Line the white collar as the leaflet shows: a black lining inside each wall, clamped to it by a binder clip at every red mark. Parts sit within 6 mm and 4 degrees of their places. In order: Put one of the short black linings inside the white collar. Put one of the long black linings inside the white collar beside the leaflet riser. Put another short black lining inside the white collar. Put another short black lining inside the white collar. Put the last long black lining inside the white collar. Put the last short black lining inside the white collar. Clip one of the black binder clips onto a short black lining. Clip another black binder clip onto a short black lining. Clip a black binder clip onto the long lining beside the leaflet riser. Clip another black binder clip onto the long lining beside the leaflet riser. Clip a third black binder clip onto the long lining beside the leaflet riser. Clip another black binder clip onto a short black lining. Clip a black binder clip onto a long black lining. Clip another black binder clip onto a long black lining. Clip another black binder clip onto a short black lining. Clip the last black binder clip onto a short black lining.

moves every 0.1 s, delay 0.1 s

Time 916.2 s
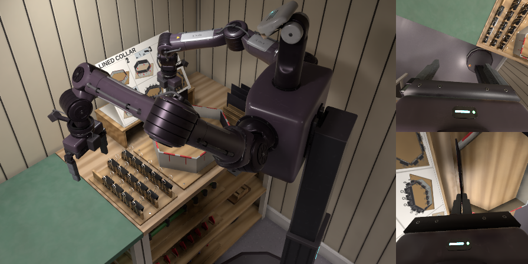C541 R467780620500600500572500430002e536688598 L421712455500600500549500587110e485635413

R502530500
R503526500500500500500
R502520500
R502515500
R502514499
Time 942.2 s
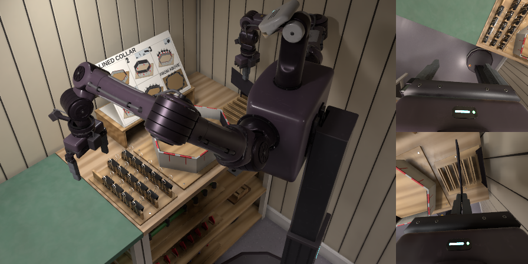C541 R553773651500600500587500549002e611686611 L421711456500600500549500587110e484634413

R474503442500527500500
R474503442499527501500
R475503442499527501500
R474502442499526500500e477496507 Le498501503
R474503443499526500500e471495508
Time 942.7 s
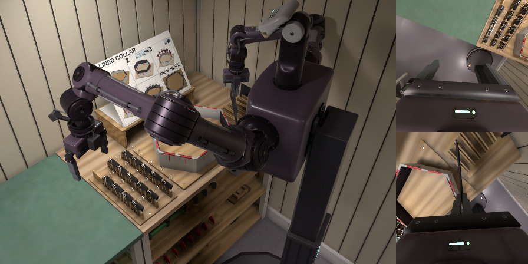C541 R538775620500600500600500500002e609687612 L421711456500600500549500587110e484634413

R474502444500527500500e464496508
R475502443500527500500e459496507
R475502443499527500500e453496505
R476502444499527500500
R477502448500525501500
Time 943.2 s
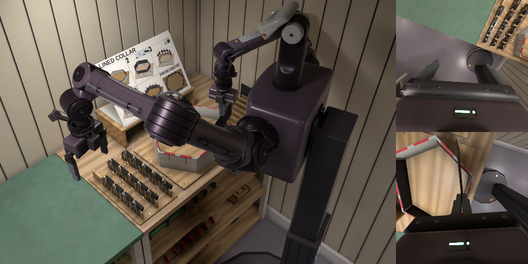C541 R523777589501600500587500452002e589684616 L421711456500600500549500587110e485635414

R482502459500519501500e456497495
R488501472499513500500e468493495
R495500487499507500500e484494497
R500500496
hold
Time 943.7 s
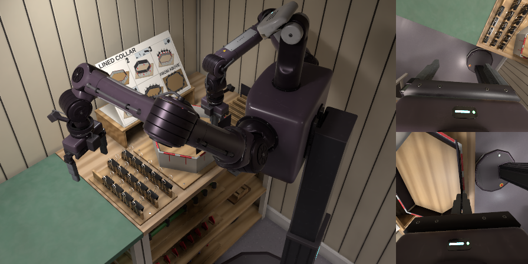C541 R515778573500600500572500430002e570683615 L421712455500600500549500587110e485635413

hold
hold
R501499500
R501499501
hold
